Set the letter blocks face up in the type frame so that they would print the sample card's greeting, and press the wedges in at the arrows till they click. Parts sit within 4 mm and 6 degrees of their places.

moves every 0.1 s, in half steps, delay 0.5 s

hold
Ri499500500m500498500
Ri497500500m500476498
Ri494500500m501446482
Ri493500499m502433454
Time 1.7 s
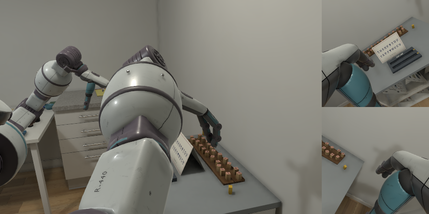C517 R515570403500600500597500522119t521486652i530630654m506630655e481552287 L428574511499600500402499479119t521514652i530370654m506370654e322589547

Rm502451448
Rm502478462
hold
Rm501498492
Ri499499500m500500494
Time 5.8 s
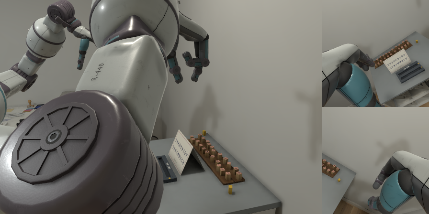C517 R515521403501600501597498523010t521536653i523580655m509554593e481526297 L428527511500600500402500479119t521514652i530370654m506370654e321544546

R500460500e486466506 L500458500e487446496
R500462500e483468507 L500460500e484444497
R501468501e480468504 L500466500e480444495
R503478500e482476502 L503476500500500500500e480450495
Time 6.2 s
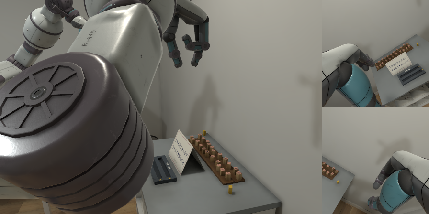C517 R514510403501600501597498522010t521536653i523580655m509554593e479516298 L427516511500600500402500479119t521514652i530370654m506370654e319530546

R503492500499500501500e488496508 L504488501e487466496
R504506501e498514511 L504498501499500501500
R506506503e502514510 L504502501
hold
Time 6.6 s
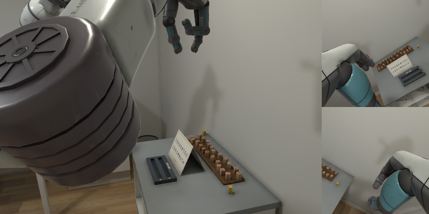C517 R515502403501600501597498522010t521536653i523580655m509554593e475509300 L427507511500600500402500479119t521514652i530370654m506370654e316517545

hold
hold
R496496499500500500500
B500501500
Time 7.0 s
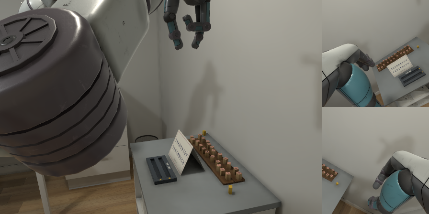C517 R515503403500600500597500522010t521536653i523580655m509554593e474510301 L428507511498600499402498479119t521514652i530370654m506370654e314513545

B501503500
B503506500
B505509500
B507512500
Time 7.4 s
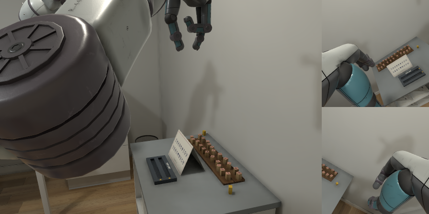C517 R515502403500600500597500522010t521536653i523580655m509554593e474510301 L428506511499600500402499479119t521514652i530370654m506370654e314513545

B508515500
B509518500
B511520500
B512523500
